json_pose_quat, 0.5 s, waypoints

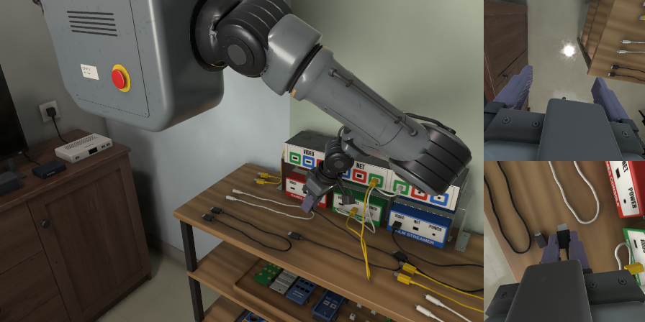R 346 -195 83, 7 40 -91, 99 -17 0, 19. L 360 369 359, 0 0 -100, 0 -100 0, 94. Base. Camera -471 -613 704, 69 55 -46, 60 -80 -5
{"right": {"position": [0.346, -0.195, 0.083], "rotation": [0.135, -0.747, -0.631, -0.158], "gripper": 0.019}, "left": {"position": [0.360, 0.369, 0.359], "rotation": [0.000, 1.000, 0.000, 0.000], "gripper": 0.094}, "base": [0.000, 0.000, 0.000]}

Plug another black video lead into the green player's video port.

{"right": {"position": [0.379, -0.215, 0.103], "rotation": [0.085, -0.900, -0.383, -0.190], "gripper": 0.000}, "left": {"position": [0.360, 0.370, 0.359]}, "base": [0.000, 0.000, 0.001]}
